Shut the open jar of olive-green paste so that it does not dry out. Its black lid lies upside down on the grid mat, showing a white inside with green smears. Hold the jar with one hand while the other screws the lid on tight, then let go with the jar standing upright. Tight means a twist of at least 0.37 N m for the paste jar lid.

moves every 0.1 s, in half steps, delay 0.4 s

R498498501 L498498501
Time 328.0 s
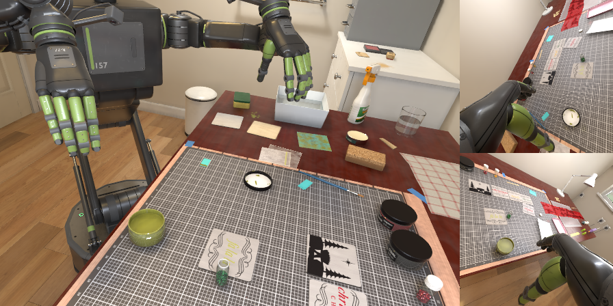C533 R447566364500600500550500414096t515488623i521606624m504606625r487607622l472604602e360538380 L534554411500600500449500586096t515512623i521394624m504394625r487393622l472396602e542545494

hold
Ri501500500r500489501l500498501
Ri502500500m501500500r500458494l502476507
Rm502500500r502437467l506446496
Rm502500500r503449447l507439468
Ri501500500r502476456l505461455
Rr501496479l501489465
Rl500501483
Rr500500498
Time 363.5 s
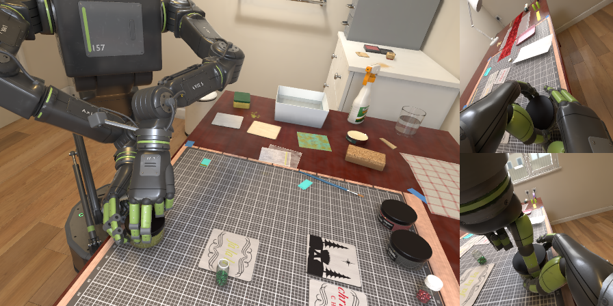C533 R472613355564556446444486419074t516512625i526612621m506589625r491541557l479540552e396551384 L472607354499600501488499599072t515496624i524409625m506409625r490457556l478458551e505554447

Lt499510498
Lt499510498r500501505l501500504
Lt499511498r500500502l500500502
Lt499511498
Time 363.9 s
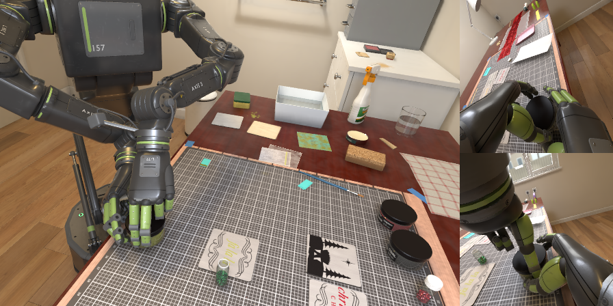C533 R472613356564555446444486418074t516512625i526612621m506589625r491541557l479540552e396551384 L472607354499600501488499599080t515498625i524403625m506403625r490459560l478460555e504554447

L500496504500494500500t499512497
L500492504500484500500
L500490504499458498500t499512497
L500490504501432497500
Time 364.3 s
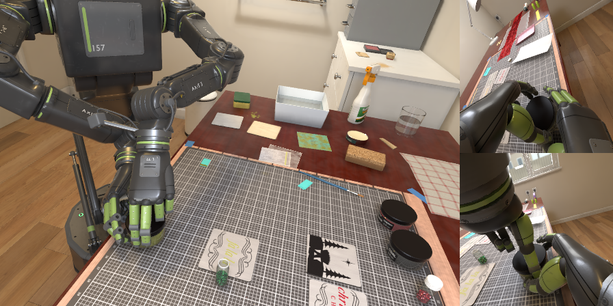C533 R472613356564555447444486418074t516512625i526612621m506589625r491541557l479540552e396551384 L472607354499600501488499599080t515499625i524404625m506404625r490460566l479461559e504554447

L496490502499418498500t498506499e437488467
L496492502499414498500t499503499e423486467
L498496501498414496500t500497501
L501500502498420496500t501492502
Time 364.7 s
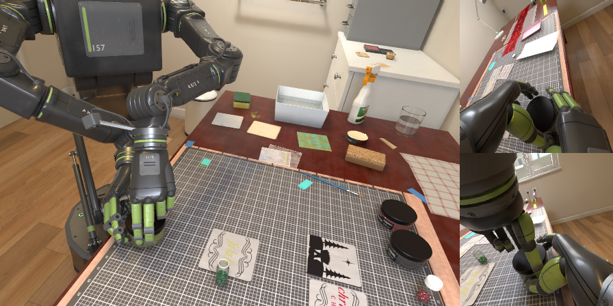C533 R472613356564555447444486418074t516512625i526612621m506589625r491541557l479540552e396551384 L472606354499600501474499597087t516506624i524404625m506404625r490460566l478461559e503554446

L499500503499444498500t502492502
Lt502494501
hold
Lt501498500
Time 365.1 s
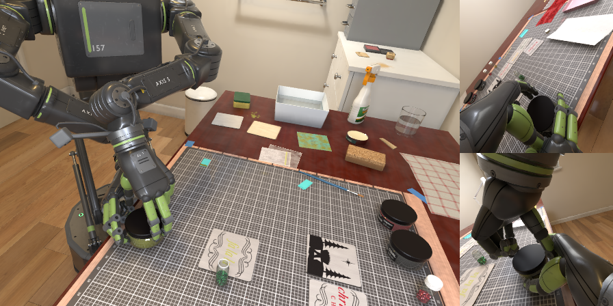C533 R472613355564555446444486419074t516512625i526612621m506589625r491541557l479540552e396551384 L472606354500600501423499564091t513510622i524404625m506404625r490460566l478461559e488552439

Lt501496500i500504500m500504500
Lt501495500m500503500
L501496502t501490501i499506501m500505500r500500499l501500499
Lt500495500i500505500m500505500r500500501l501500500
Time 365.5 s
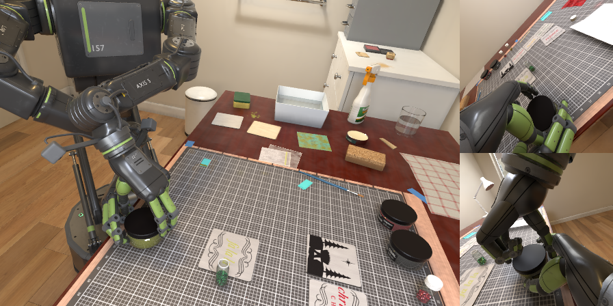C533 R471613355564555447444486419074t516512625i526612621m506589625r491541557l479540552e396551384 L472606354500600501410500543083t514502624i524404625m506404625r490460566l478461559e478552437

Lt500501500i500505500m500505500
L503498503t500496500i500501500m500502500
L502500504t501482500i499505501m500507500r500500497l500499498
L500502504500508500500t501470497i499510500m500511498l500500497
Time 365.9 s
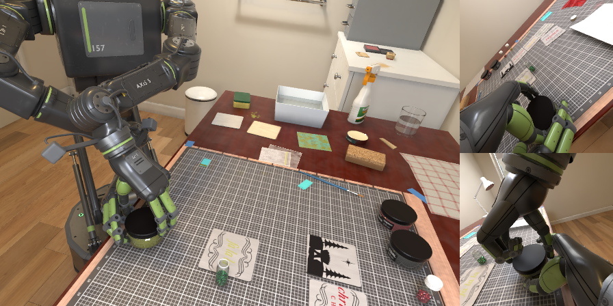C533 R472613355564555447444486418074t516512625i526612621m506589625r491541557l479540552e396551384 L472606354500600501410500543073t515496625i524408625m506408625r490460566l478461559e478552437

L502502504500520500500t502468496i499513500m500514498
L503502503500540500500t501469496i499515500m500516498r500500497l501500498
L503500501500556500500i499516500r500500497l501499498
L503500503500564500500l501499498
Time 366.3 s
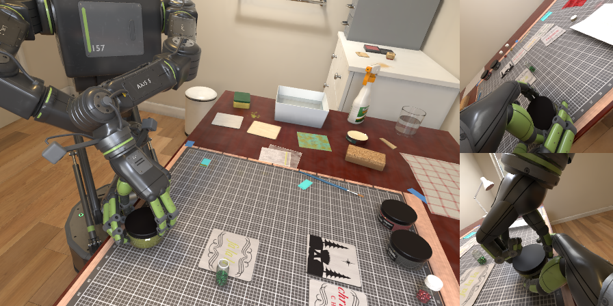C533 R472613355564555447444486419074t516512625i526612621m506589625r491541557l479540552e396551384 L472606354500600501410500544070t515496625i524410626m506410625r490460566l479461559e478552437

L503502503501566502500m501515498r500500497l500500498
L501502502501568502500
L501502502500566500500t500469495r500499497l500500498
L501502502500560500500
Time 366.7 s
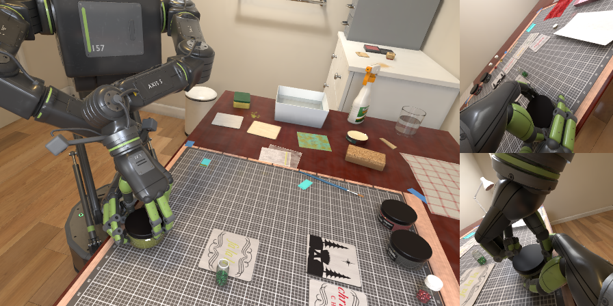C533 R472613355564555446444486419074t516512625i526612621m506589625r491541557l479540552e396551384 L472607354501600501424500566068t516493625i524411626m505411625r490460562l479461556e488553439

L501502502500552500500
L501502502501532502500i499514500r500499498l500499499
L501500502501512502500t499471496m500514498
L501500502500504500500t499473497i499513500m500513498l500499499
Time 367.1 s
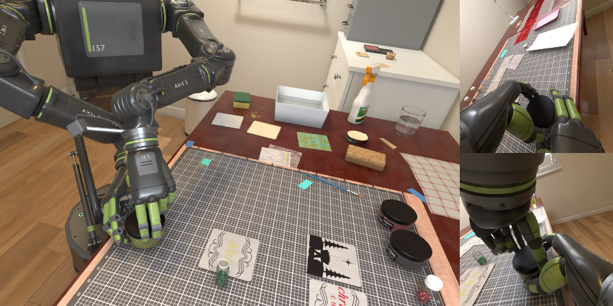C533 R472613355564555446444486419074t516512625i526612621m506589625r491541557l479540552e396551384 L472607354501600501464500593068t516494625i524411626m506411625r490460559l479460553e500555444

Lt499474498i499512500m500512499r499499499l500499499
Lt499479498i499510500m501510499
Lt500491500i500504500m500504500r500499500
Lt500501500i500499500m500499500r501501500l500501501
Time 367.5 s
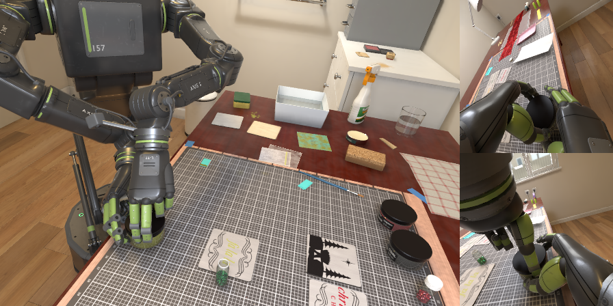C533 R472613355564555446443486419074t516512625i526612621m506589625r491541557l479540552e396551384 L472607354501600501487499599068t516494624i524411626m506411625r490458557l478459552e504556447

Lt500502500i500497500m500497500
Lt500504500i500495500m500495500
L499500503t499508500i500492500m500493500r500501502l501501502
Lt499509500i500496500m500496500r499501506l501502503
Lt498509499i499500500r499500505l501501505
Lr500500504
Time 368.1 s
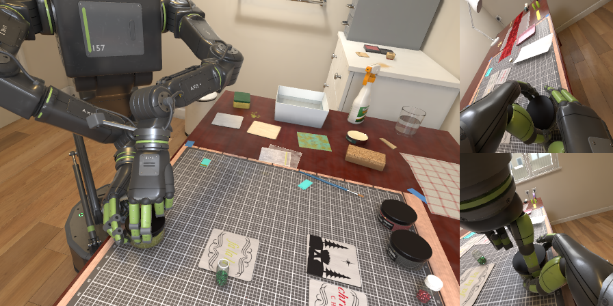C533 R472613355564555446444486419074t516512625i526612621m506589625r491541557l479540552e396551384 L472607354501600501488500599072t516496624i524409626m506410625r491458556l478459552e504556447

Lt498508498i500501500r500500502l500501503
Lt498509498r500500502l500500502
Lr500500502l500500502
Lt497509498r500500502
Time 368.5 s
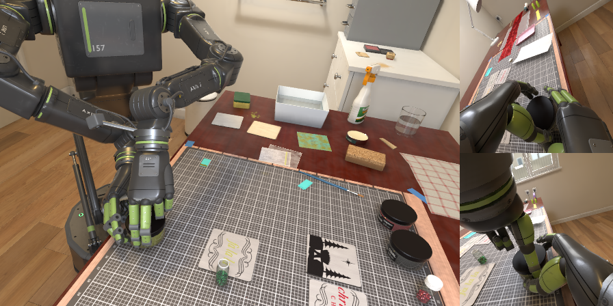C533 R472613356564555447444486418074t516512625i526612621m506589625r491541557l479540552e396551384 L472607354501600501488499599080t516499625i524404626m506404625r490460561l479461555e504556447

L500496504500494500500t497510498r500500502
L502492504500486500500r500500502
L500490504498462501500l500500501
L500490504498434501500t498509498e465490481
L497492503498418501500e443488471
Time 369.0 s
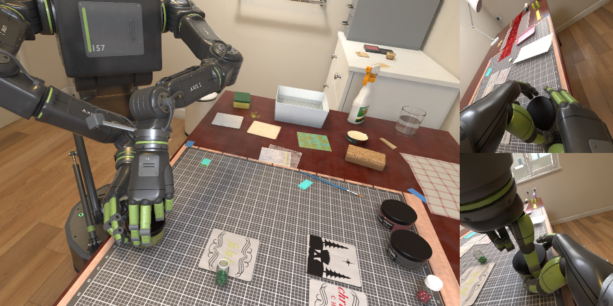C533 R472613356564555447444486418074t516512625i526612621m506589625r491541557l479540552e396551384 L472607354501600501488500599081t516500625i524405626m506404625r490460565l478461559e504556447

L498492501500414500500t500502499
L496498502500414500500t501495501
L498502501499416498500t501493502
L499504503499442498500
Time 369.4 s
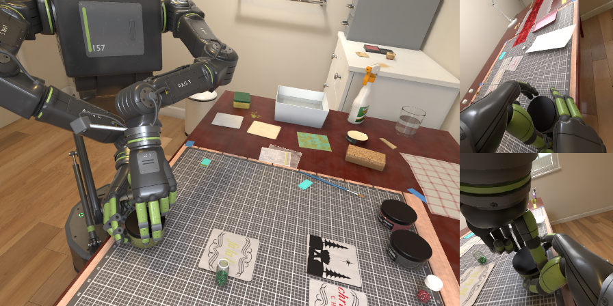C533 R472613355564555446444486419074t516512625i526612621m506589626r491541557l479540552e396551384 L472606354500600500454500589089t514509623i524405626m506404625r490460566l478461560e500555445

L498500505t501496501
hold
L502498504500500500500t501499500
hold
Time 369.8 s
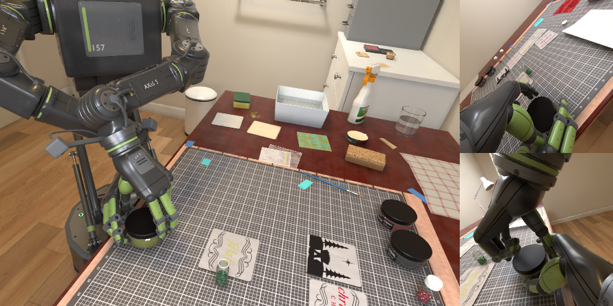C533 R472613355564555446444486419074t516512625i526612621m506589625r491541557l479540552e396551384 L472606353500600500412500547085t514505624i524405626m506404625r490460566l478461560e482553438

hold
Lt500498500i500502500m500504500
L502500504t500492500i500507500m501507500
L504502505t500494500i500502500m500503500r500500499l501500499
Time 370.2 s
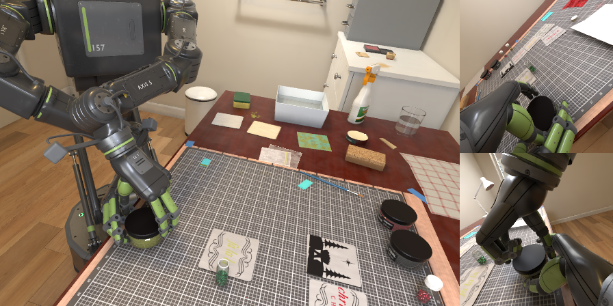C533 R472613355564556446444486419074t516512625i526612621m506589625r491541557l479540552e396551384 L472606354500600500410500543082t515502625i524405626m506404625r490460566l478461560e478553437

L506502504t500500499i500501500m500502500r500501500l501500500
Li500504500m500505500
L502500504t500502500i500503500
Li500504500m500505500
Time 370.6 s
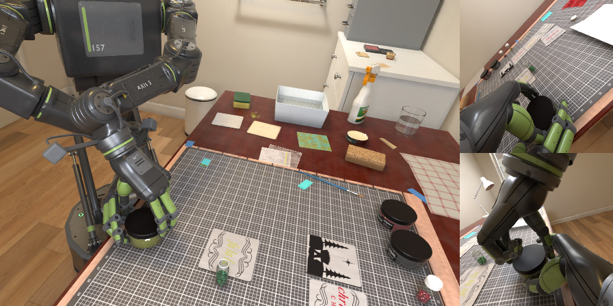C533 R472613355564555446444486419074t516512625i526612621m506589625r491541557l479540552e396551384 L472607354500600500410500543073t515497625i524409626m506409625r490460566l478461560e478553437

L499500503500508500500t500493501i500501500m500502500r500499500
L499500503500522500500t500480500i499506500m500507499r500499498l500499498
L502502504500540500500t501469498i499512500m500513498r500500497l500500497
L503502503500556500500t501467496i499515499m500516497r500500497
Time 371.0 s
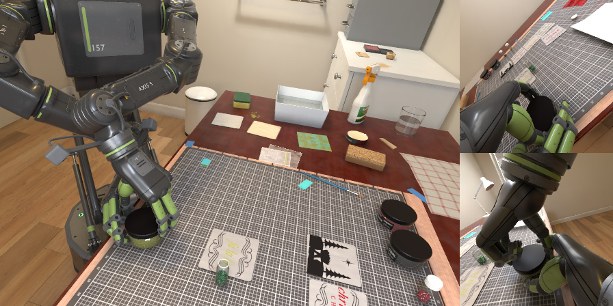C533 R472613355564555446444486419074t516512625i526612621m506589625r491541557l479540552e396551384 L473607354500600500410500543073t515500624i524411626m506412625r490460566l479461560e478554437

L503500503501564502500i499516499r500500497l501500497
L503500503501566502500m500516497r500500497
L502502504500566500500t500469496r500500497l501499498
L502502504500566500500t499470496i499515499r500500497l500500498
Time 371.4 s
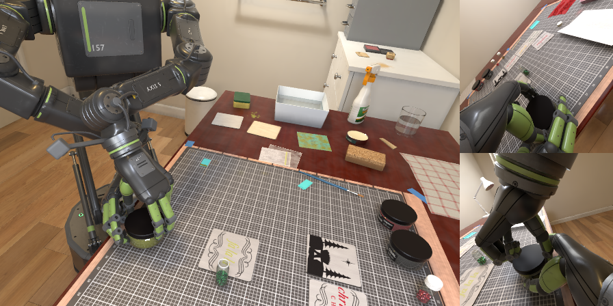C533 R472613355564555446444486419074t516512625i526612621m506589625r491541557l479540552e396551384 L472608354500600500421500561068t516496625i524412626m506413625r490460564l479461558e485555439

L502502504501560502500
L502502504501550502500t498473498i499514500m500515498r500499497l500500498
L502502504500532500500t498475498i498513500m500514498l500499498
L502502504500514500500t498477498i499512500m500513498
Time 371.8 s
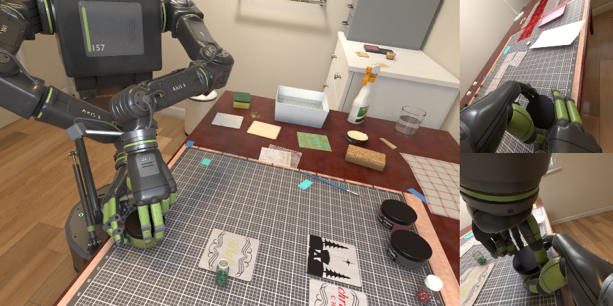C533 R472613355564555446444486419074t516512625i526612621m506589625r491541557l479540552e396551384 L472608354501600500458500591068t517495625i524412625m506413625r490460561l479460555e498557444

Li499511500r499499499l500499499
Lt497477499r499499499l500499499
L501498502500500500500t497478499
hold
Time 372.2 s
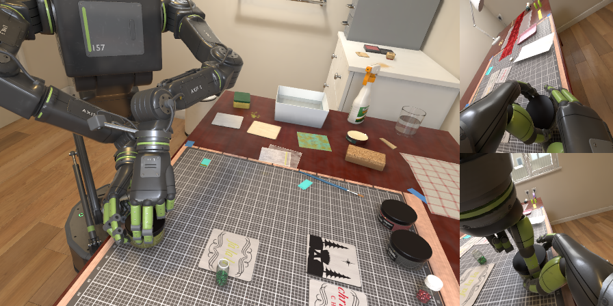C533 R472613355564556446444486419074t516512625i526612621m506589625r491541557l479540552e396551384 L472608354500600500488500599068t517495624i524412626m506413625r491459558l479460552e504558447

Lm501512499r500499499
hold
hold
L499498503
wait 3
Lt498488500i499506500m500507499
Lt500499500i500501500m500501500
Lt500502500i500498500m500498500
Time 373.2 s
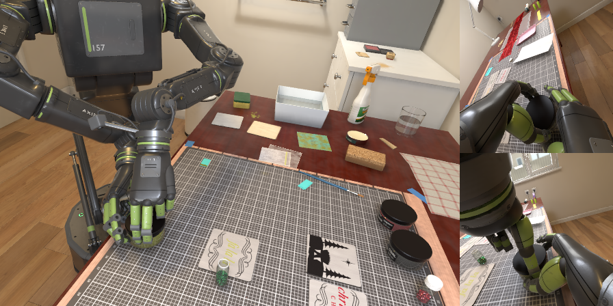C533 R472613355563556446443486419074t516512625i526612621m506589625r491541557l479540552e396551384 L472607354500600500488501599069t516496625i524412625m506412625r490458556l478459551e504558447

Lt500504500i500496500m500496500
Lt499507500i500493500m500492500r500501502l500501502
L501498502t499508500r500501504l500501503
Lt498508499m500496500
Lt497509499i499500500r500501506l501501505
Lt497509498r500501505
Lt496510498r500501505l500500503
Lr500500502l500500502
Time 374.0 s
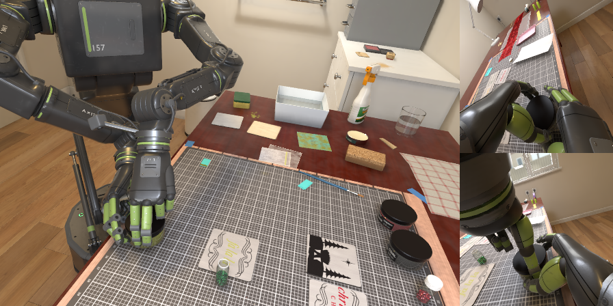C533 R472613355564555446444486419074t516512625i526612621m506589626r491541557l479540552e396551384 L472607354500600500488500599078t517498625i524405626m506405625r490459558l478459553e504558447

Lt496510498r500500502
L501498506500496500500t496511497
L502496505500490500500l500500501
L503496507503474501500t496511497
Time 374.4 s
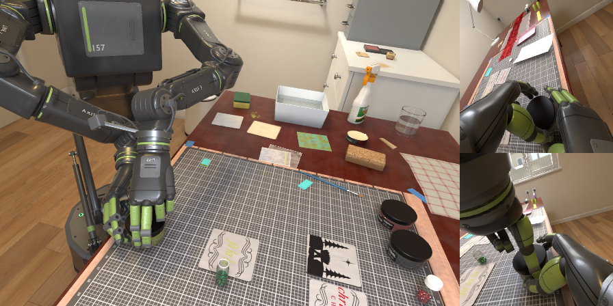C533 R472613356564555446444486419074t516512625i526612621m506589626r491541557l479540552e396551384 L472607353500600499488501599080t517499625i523404626m506404625r490460564l479460557e504558447

L501492506503446501500t496512497
L498492505502424499500e451476469
L496492502499414498500t498508498e433470462
L498494501499414498500t500503499e416484464
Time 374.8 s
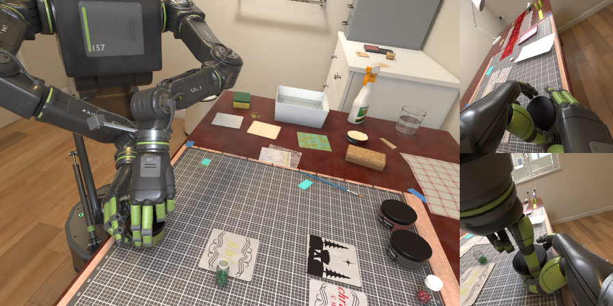C533 R472613356564555447444486418074t516512625i526612621m506589626r491541557l479540552e396551384 L473607354500600499485501599081t515500625i523404626m506404625r490460566l478460559e504558447

L498500501499414498500t502496501
L499502503499430498500t503492502
L500500504499462498500t503492502
L500498504
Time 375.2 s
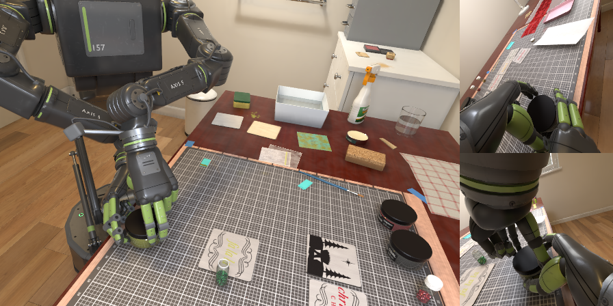C533 R472613355564555446444486419074t516512625i526612621m506589626r491541557l479540552e396551384 L473607354499600501440499580091t512511622i523404626m506404625r490460566l478460559e495554442

L502498504500498500500
hold
hold
Lt500490500i500509500m500509500
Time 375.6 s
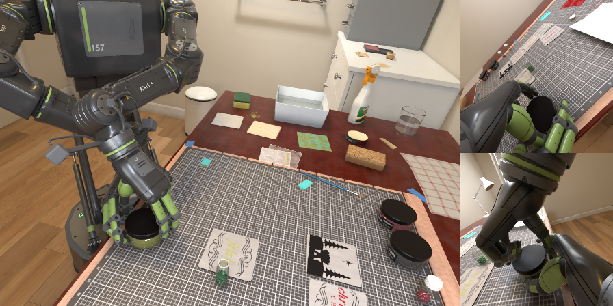C533 R471613355564555446444486419074t516512625i526612621m506589626r491541557l479540552e396551384 L472607354500600500410500544086t514505624i523405626m506404625r490460566l478460559e479553437

L503498501t500494501i500502500m500503500
L504500500t500498500i500501500m500502500
Li500504500m500505500
Lt500501500i500504500m500505500
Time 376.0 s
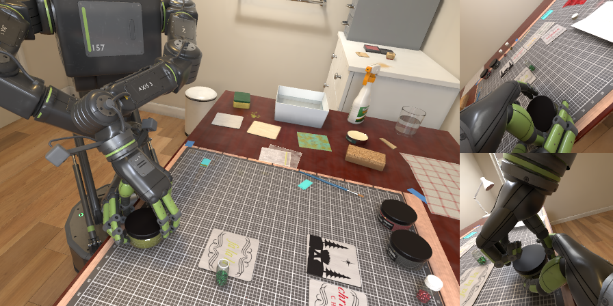C533 R472613355564555446444486419074t516512625i526612621m506589626r491541557l479540552e396551384 L473607354500600500410499543083t515503624i523405626m506404625r490460566l478460559e478553437

Li500504500m500505500
L502498504500504500500t500496501i501500500m500501500
L502498504500514500500t501483501i500506500m500506499r500500498l501500499
L502498504500530500500t501471499i499511500m500511498r500500497l501500497
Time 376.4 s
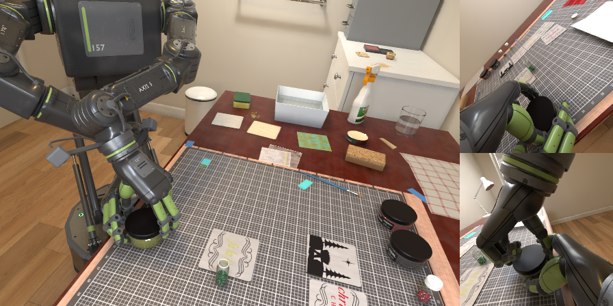C533 R472613355564555446444486419074t516512625i526612621m506589626r491541557l479540552e396551384 L473608353500600500410499543076t515500624i523409626m506409625r490460566l478460559e477553437

L502500504500548500500t501467497i499514499m500514497
L503500503500560500500r500500497
L503502503500566500500i499515499m500515498r500500497l500500498
L503502503501568502500l500500498
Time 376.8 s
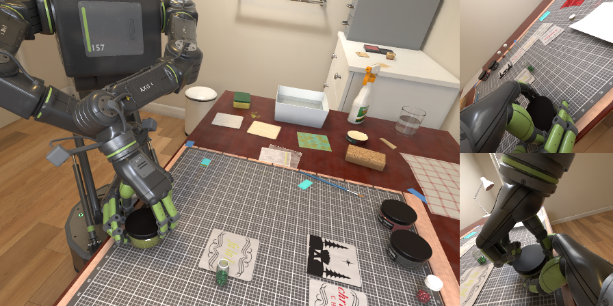C533 R472613355564555447444486419074t516512625i526612621m506589626r491541557l479540552e396551384 L473608354500600501412499547070t515499625i524413626m506414625r490460566l479460559e480554437

L503502503501568502500r500500497l500499498
L502502504500564500500
L502502504500558500500t498469496r500499497l500499498
L502502504501544502500
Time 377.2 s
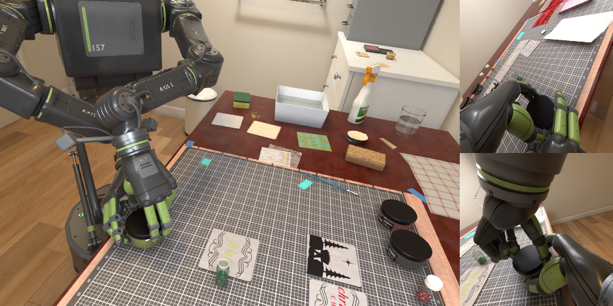C533 R472613355564555446444486419074t516512625i526612621m506589626r491541557l479540552e396551384 L473608354500600501437500578067t516496625i524413625m506414625r490460562l479460556e493556442

L503502503501522502500
Lt498470497i499516499m500515497r500499498l500499498
Lt498472497i499515499
hold
